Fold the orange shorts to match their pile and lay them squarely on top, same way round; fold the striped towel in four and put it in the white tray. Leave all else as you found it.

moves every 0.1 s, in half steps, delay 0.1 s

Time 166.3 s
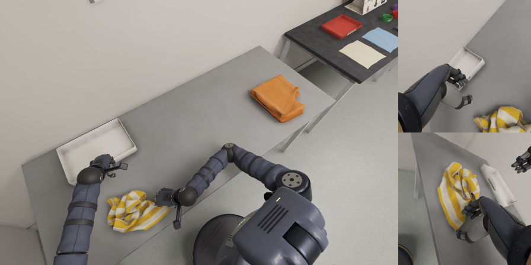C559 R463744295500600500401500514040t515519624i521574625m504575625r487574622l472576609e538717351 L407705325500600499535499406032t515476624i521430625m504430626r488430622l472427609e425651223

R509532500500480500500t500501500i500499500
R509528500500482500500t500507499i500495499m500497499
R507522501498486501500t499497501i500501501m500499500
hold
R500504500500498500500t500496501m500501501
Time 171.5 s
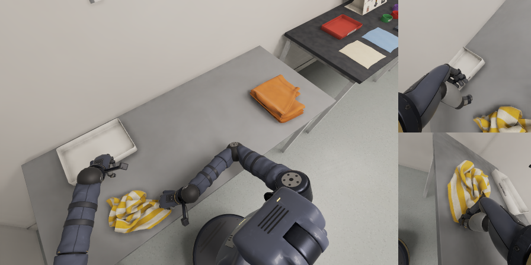C559 R464750295500600500400500500000t512548624i521547625m504550626r487547622l472549609e543719354 L407705325500600499535499406032t515476624i521430625m504430626r488430622l472427609e425651223

R499486503
R499480503499502503500m501487493
R499474503
R499474503501502502500
R498472501502502504500
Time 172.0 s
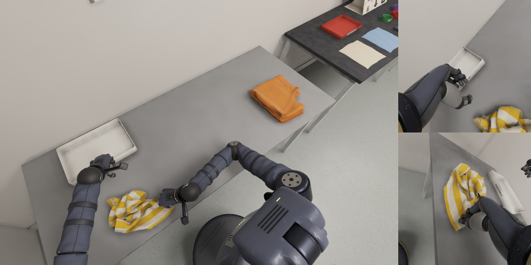C559 R464745296498600500400498502000t513550623i521547625m505551627r487547622l472549609e542717354 L407705325500600499535499406032t515476624i521430625m504430626r488430622l472427609e425651223

R498472501500502504500
R499472503499502503500t502494501i500503501m499499499r500504500l500504500
R499474503499502503500
R499474503499502503500r500503500
R499476503501502502500t503502499i499498499m500497498
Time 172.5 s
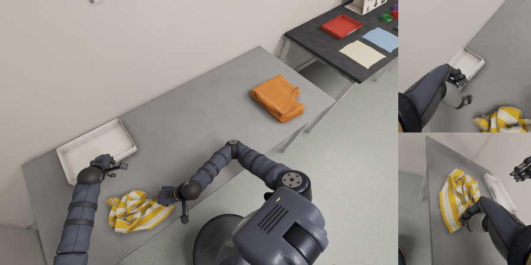C559 R464737297495600500400495504000t512546623i522549625m504552626r487551622l472553609e541715355 L407705325500600499535499406032t515476624i521430625m504430626r488430622l472427609e425651223

R498480501501502502500t504511496i499494497m501495497
R500484500501502502500t505515493i499492496m501494496
Rt506520491i498489495m501492496
Rt506524488i498487494m501490495
R500500500t507525486i498486493m501489494
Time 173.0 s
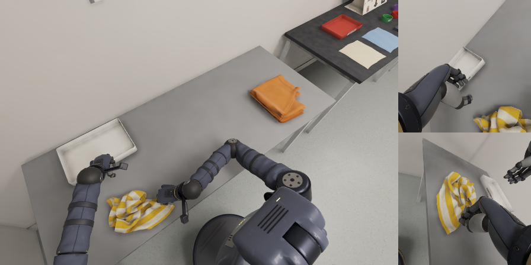C559 R463734297494600500400494505000t511549622i519548624m504553627r487551622l472553609e540714355 L407705325500600499535499406032t515476624i521430625m504430626r488430622l472427609e425651223

Rt506517492i500490496m501491496
Ri500491496m501491495
Rt505516493
Rt505513494i499492496m501492496
Rt505515493m501492496
Rt505516492i497492496
Rt505519490i498490495m501490495
Rt506520490i498489495
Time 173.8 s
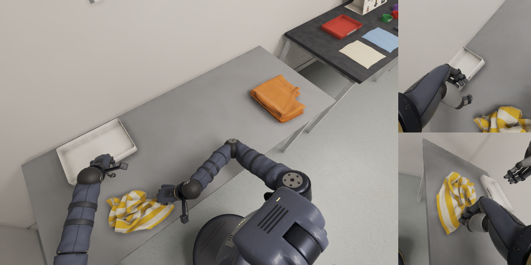C559 R463734297494600500400494505000t512550622i521547624m504553627r487551622l472553609e540714355 L407705325500600499535499406032t515476624i521430625m504430626r488430622l472427609e425651223

Rt506521489i499488494
Rm500489494
Rt508519491i502489495
hold
Rt508518491m502489494
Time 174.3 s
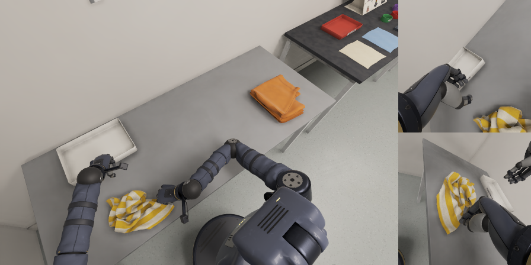C559 R463734297494600500400494505000t511551622i521546624m503554627r487551622l472553609e540714355 L407705325500600499535499406032t515476624i521430625m504430626r488430622l472427609e425651223

Rt506516492i499492496
Rt506518491i498491496
Rt506520489i498490495m501488494
Rt507521489i499488495
Rt508520489
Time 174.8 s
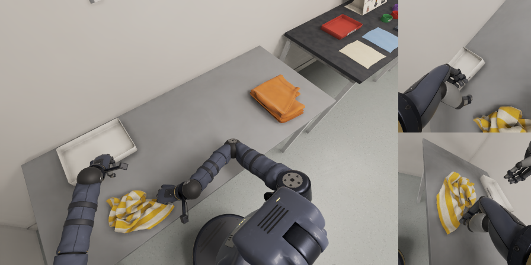C559 R463734297494600500400494505000t511552621i521546624m505556628r487551622l472553609e540714355 L407705325500600499535499406032t515476624i521430625m504430626r488430622l472427609e425651223

Rt507518491i500490495
Rt504502499i498500499m499492496
Rt504503499i499500499
Rt507522488i499489494m500486493
Rt508528483i498485492m501484492
Rt508527484i498486493m501485492
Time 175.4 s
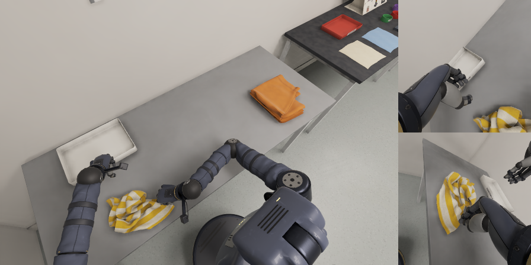C559 R463734297494600500400494505000t511552621i521544623m503555627r487551622l472553609e540714355 L407705325500600499535499406032t515476624i521430625m504430626r488430622l472427609e425651223

Rt507521488i499491495m502486493
Rt506513493i499495497m504490495
Ri499494497
Rt506519489i499490495m503489494
Rt506523486i498487494m503487493
